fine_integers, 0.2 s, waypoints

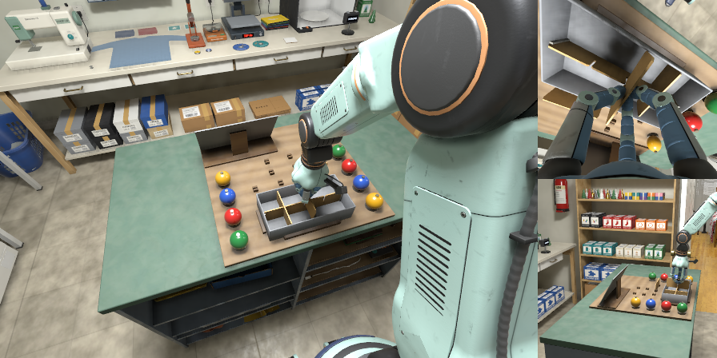R 421 -40 961, 6 -2 -100, 1 100 -2, 1, tips 0 -11 146, 7 4 146, -6 3 146. Base. Camera 45 187 1536, 62 -19 -76, -30 -95 0
42143,-4029,96140,169,30771,-286,76,0,-1068,14633,681,350,14596,-592,333,14575,0,0,0

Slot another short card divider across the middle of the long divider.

42417,-4019,95174,156,31367,-373,0,0,-217,14220,-165,-246,14050,261,-396,13984,-3,3,0
